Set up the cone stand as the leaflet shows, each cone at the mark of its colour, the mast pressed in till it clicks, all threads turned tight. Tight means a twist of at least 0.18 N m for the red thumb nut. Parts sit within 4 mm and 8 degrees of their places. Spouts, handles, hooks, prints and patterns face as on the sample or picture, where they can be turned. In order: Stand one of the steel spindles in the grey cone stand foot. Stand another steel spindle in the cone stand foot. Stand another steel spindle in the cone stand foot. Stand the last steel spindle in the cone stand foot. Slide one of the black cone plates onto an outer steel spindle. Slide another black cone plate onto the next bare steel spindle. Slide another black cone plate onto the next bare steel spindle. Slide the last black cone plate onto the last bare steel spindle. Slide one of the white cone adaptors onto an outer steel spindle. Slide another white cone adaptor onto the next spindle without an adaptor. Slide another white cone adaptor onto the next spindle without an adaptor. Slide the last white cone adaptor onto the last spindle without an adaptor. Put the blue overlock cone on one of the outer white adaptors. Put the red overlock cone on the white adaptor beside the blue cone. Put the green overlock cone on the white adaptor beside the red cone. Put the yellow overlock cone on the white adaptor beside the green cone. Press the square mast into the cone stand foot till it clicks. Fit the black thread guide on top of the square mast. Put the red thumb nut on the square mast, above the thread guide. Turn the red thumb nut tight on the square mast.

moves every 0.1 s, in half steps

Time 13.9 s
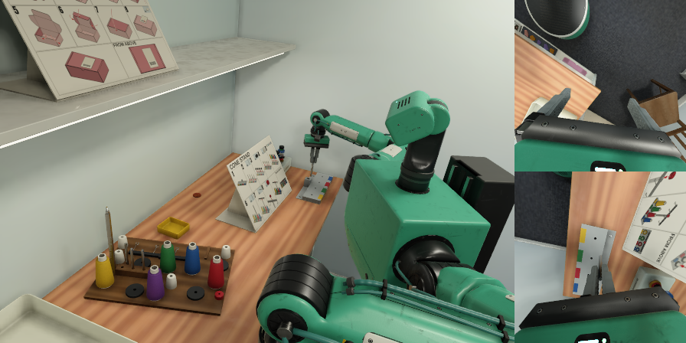C526 R581674652500600499400500500007e653631595 L518626324500600500507500400110e607578300

R562496596502522499500
R563500597502522499500e476490516
R562504596502522499500e469498519
R562510594502522499500e460498525
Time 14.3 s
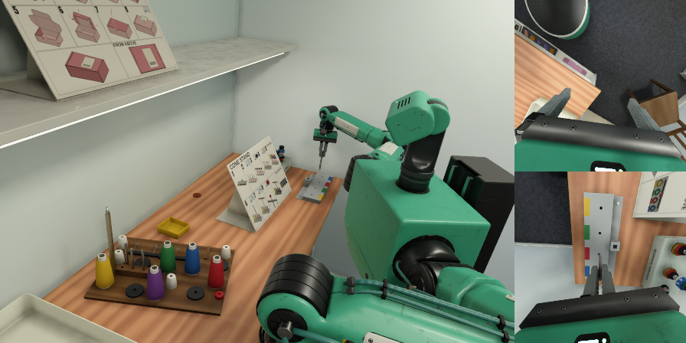C526 R596674675500600499402500518007e648629599 L518626324500600500507500400110e607578300

R558516589502520499500
R550522577502514499500
R541530563
R530544546
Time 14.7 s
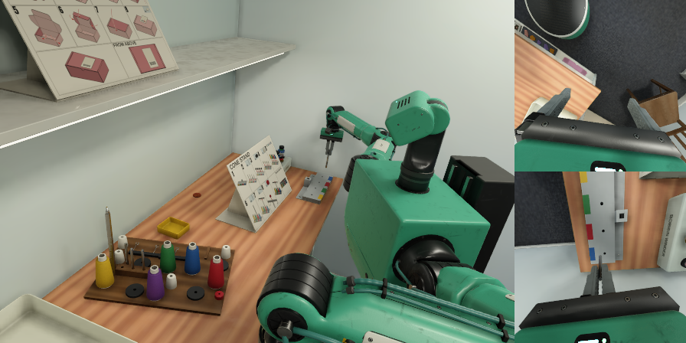C526 R607679691500600499404500528007e639628604 L518626324500600500507500400110e607578300

R519554531
R509550516
R502534506e491522499
R502516499
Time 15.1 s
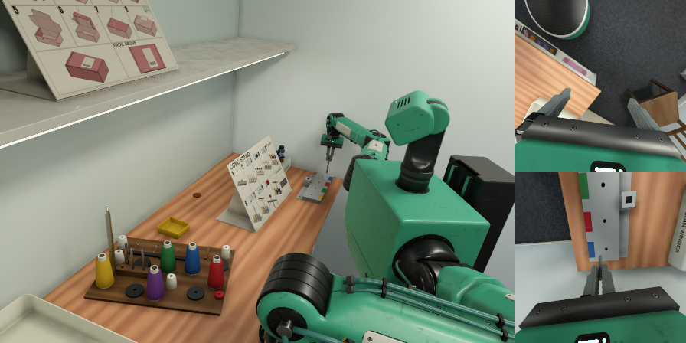C526 R610689695500600499404500528007e634632606 L518626324500600500507500400110e607578300

R501504497
hold
R499498498
hold
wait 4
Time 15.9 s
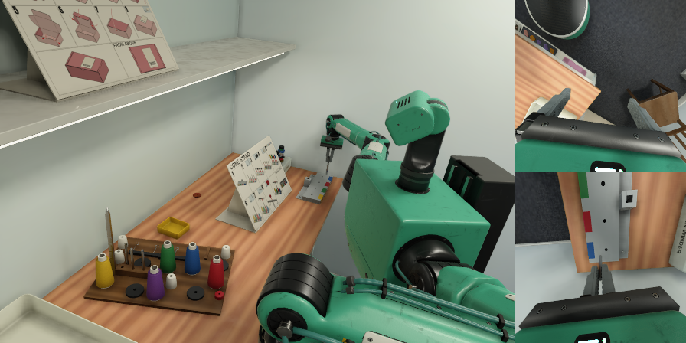C526 R610691695500600499404500528007e634633606 L518626324500600500507500400110e607578300

R500498496
hold
hold
hold
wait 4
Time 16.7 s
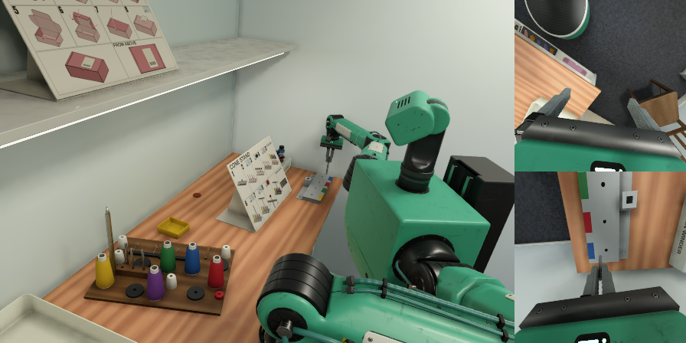C526 R610691695500600499404500528007e634633606 L518626324500600500507500400110e607578300

R492498497
R483500494
R476502495499500503500
R479502496
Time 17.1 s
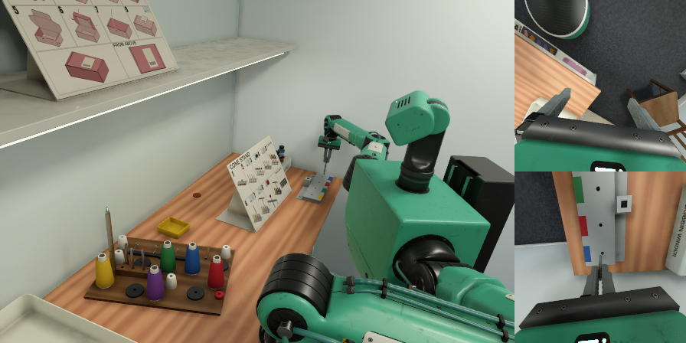C526 R606691694499600499404499528007e634633606 L518626324500600500507500400110e607578300

R488502496
R495504498
hold
R502500499
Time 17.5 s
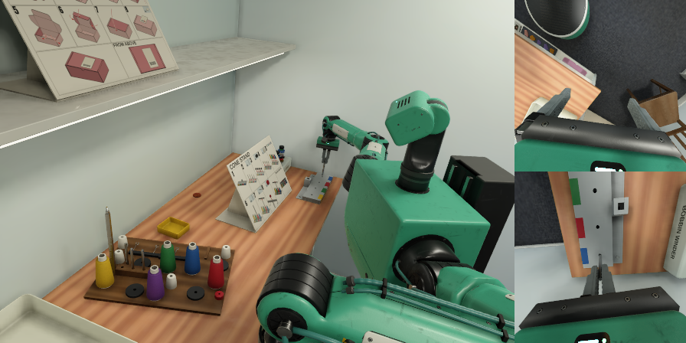C526 R605692694499600499404499528007e633633606 L518626324500600500507500400110e607578300

hold
R501498497
hold
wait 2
R504502498
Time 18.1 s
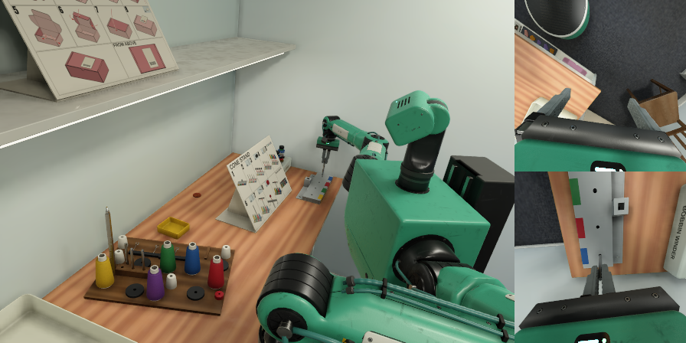C526 R605692694499600499404499528007e633633606 L518626324500600500507500400110e607578300

R503506497
R501510497
R501510497
R502514499
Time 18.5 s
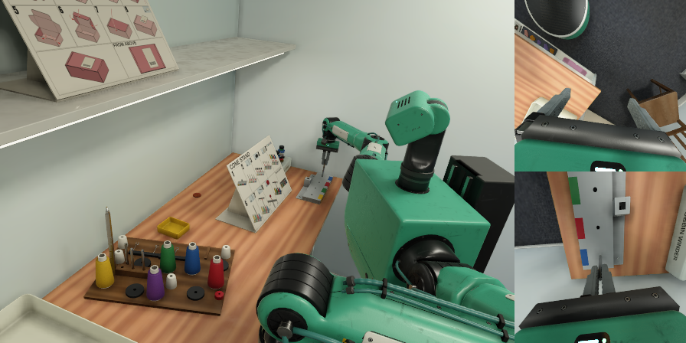C526 R605695694499600499404499528007e633634606 L518626324500600500507500400110e607578300

R502516499
R502520499
R502522499
R502524499
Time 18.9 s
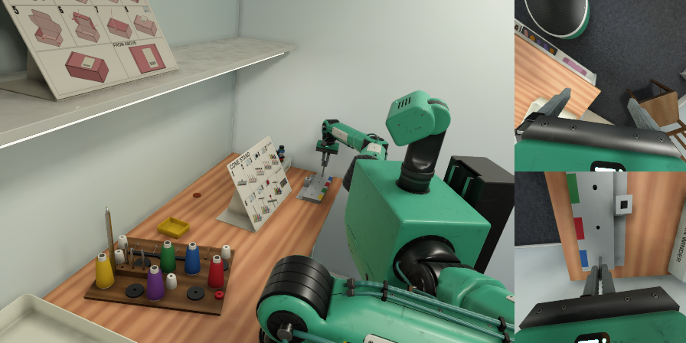C526 R605697694499600500404499528007e633635606 L518626324500600500507500400110e607578300

R502524499
R502518499
hold
hold
